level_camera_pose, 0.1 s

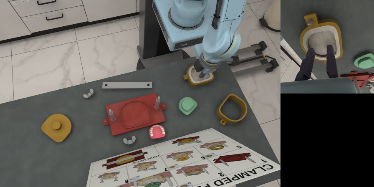R 233 674 368, 0 100 1, 28 1 -96, 27. Camera 708, 1 92 39, 100 -1 0
R558668342500600501528501404027

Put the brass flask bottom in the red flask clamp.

R558671341500600501527501404027
